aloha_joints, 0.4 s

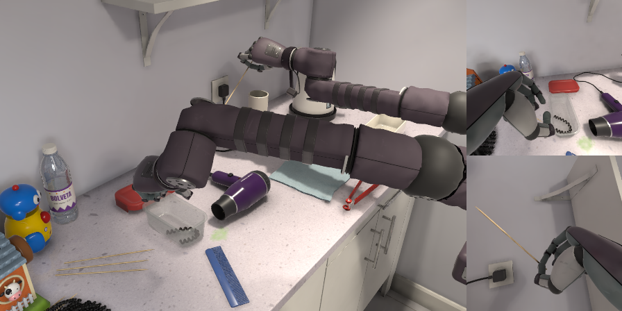R joints -57 92 -86 58 -7 -7 28, 887 95 275, 82 -35 -45, 56 66 50, 0, tips 19 34 122, 18 45 123, 7 38 65, -10 36 57, -23 35 52. L joints 55 46 50 43 -14 58 -13, 676 601 176, 19 -48 -86, -97 -23 -9, 6, tips 16 -26 121, 16 -59 123, 7 -35 80, -9 -32 70, -22 -32 63. Torso joints 536. Camera 109 1072 689, 56 -66 -51, -76 -65 0
[0.968, 0.803, 0.879, 0.752, -0.243, 1.008, -0.235, 0.06, 0.016, -0.026, 0.121, 0.016, -0.059, 0.123, 0.007, -0.035, 0.080, -0.009, -0.032, 0.070, -0.022, -0.032, 0.063, -0.991, 1.603, -1.493, 1.019, -0.124, -0.121, 0.493, 0.00, 0.019, 0.034, 0.122, 0.018, 0.045, 0.123, 0.007, 0.038, 0.065, -0.010, 0.036, 0.057, -0.023, 0.035, 0.052, 0.536]

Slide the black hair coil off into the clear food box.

[0.968, 0.804, 0.879, 0.751, -0.243, 1.009, -0.235, 0.06, 0.016, -0.025, 0.121, 0.016, -0.059, 0.122, 0.007, -0.035, 0.080, -0.009, -0.032, 0.070, -0.022, -0.032, 0.063, -0.805, 1.616, -1.657, 0.944, -0.181, -0.291, 0.324, 0.00, 0.021, 0.049, 0.115, 0.021, 0.030, 0.113, 0.007, 0.038, 0.065, -0.010, 0.036, 0.057, -0.023, 0.035, 0.052, 0.536]
